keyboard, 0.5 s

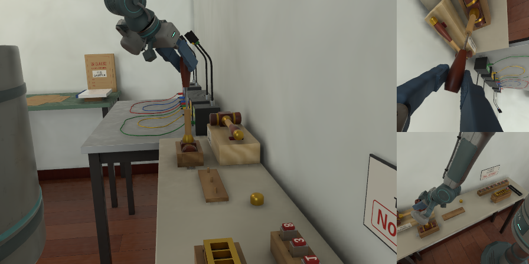R -48 61 1011, 48 66 59, -79 2 62, 30. Base. Camera 1155, -1 24 97, 100 3 0

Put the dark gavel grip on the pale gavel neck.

> a1 f55 x5
